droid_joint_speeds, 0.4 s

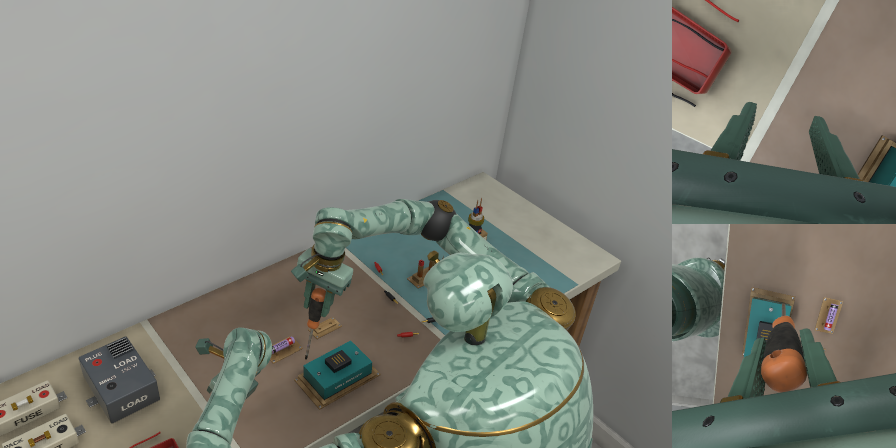R joints 118 4 -76 85 -120 120 115, 470 65 256, 6 15 -99, 95 29 10, 33. L joints 102 68 -80 126 -138 108 32, 490 303 135, 34 5 -94, 15 -99 0, 55. Torso joints 229. Base. Camera -365 853 1373, 56 -56 -61, -70 -72 2

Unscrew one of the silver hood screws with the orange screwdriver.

[0.03, -0.26, -0.15, -0.23, -0.12, 0.33, 0.97, 1.00, 0.00, 0.00, 0.00, 0.00, 0.00, 0.00, 0.00, 0.50, 0.000, 0.000, 0.000, 0.000]
